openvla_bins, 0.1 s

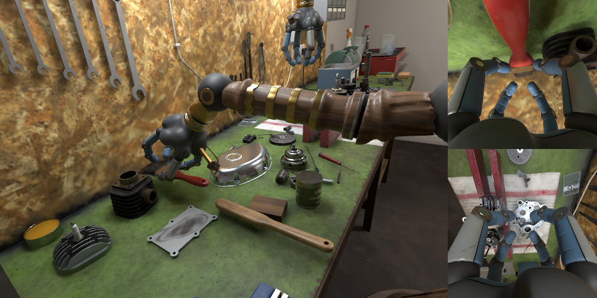R 303 -342 975, 8 91 41, -10 -40 91, 49, tips 0 -34 179, 35 0 179, 0 35 179, -35 0 179. L -167 39 716, -54 57 62, 2 75 -67, 53, tips 0 43 178, 40 -7 177, 0 -29 173, -29 0 173. Camera 387, -10 -91 -41

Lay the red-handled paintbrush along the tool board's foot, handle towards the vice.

128 128 128 128 128 128 64 128 128 128 128 128 128 128 128 128 128 128 128 128 127 128 128 128 128 60 128 128 128 130 128 129 128 128 128 128 128 128
